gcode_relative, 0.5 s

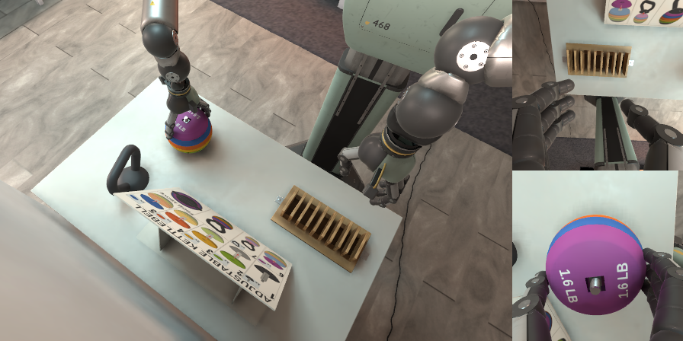R 331 -474 106, 0 -1 -100, -95 31 0, 123, tips 0 -73 146, 23 63 147, 0 68 147, -23 64 147. L 433 32 354, 0 1 -100, -19 -98 -1, 60, tips 0 40 145, 23 -38 146, 0 -38 146, -23 -37 146. Base. Camera 761 -91 899, -42 -13 -90, -41 91 6

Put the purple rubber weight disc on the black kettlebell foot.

T1 G91 G1 X-0.2 Y0.3 Z3.1 A0.0 B0.0 C0.0 S125.8
T1 M100 (thumb) 0.0 -24.1 -5.1
T1 M100 (index) 0.0 13.6 -1.2
T1 M100 (middle) 0.0 14.8 -1.9
T1 M100 (ring) 0.0 15.3 -1.4
T2 G91 G1 X0.0 Y0.0 Z0.0 A0.0 B0.0 C0.0 S60.4
